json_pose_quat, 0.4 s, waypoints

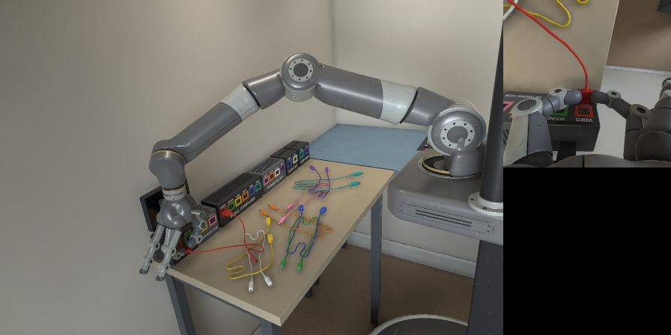R 608 455 51, 0 4 -100, -12 99 4, 14, tips 0 -21 157, 30 125 156, 0 16 159, -30 127 155. Base. Camera -143 940 653, 63 -67 -40, -76 -64 -13
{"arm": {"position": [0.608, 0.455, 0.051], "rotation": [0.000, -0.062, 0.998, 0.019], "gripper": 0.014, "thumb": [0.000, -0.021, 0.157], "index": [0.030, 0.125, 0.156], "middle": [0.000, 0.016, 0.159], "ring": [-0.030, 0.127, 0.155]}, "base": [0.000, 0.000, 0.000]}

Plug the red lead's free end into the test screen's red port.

{"arm": {"position": [0.622, 0.456, 0.051], "rotation": [-0.002, -0.042, 0.999, 0.029], "gripper": 0.000, "thumb": [0.000, -0.003, 0.146], "index": [0.030, 0.126, 0.156], "middle": [0.000, -0.014, 0.139]}}
